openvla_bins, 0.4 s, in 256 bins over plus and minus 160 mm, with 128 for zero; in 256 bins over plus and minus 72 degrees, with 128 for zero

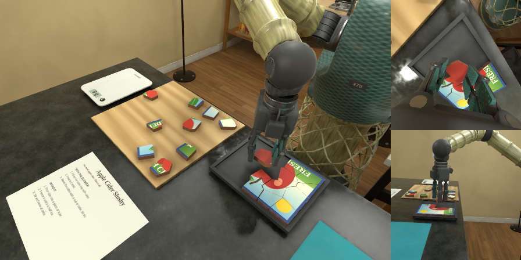R 167 54 588, -1 74 68, 97 17 -16, 44. Camera 505, 0 -73 -68

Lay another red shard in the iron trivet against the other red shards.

140 142 123 128 139 137 94
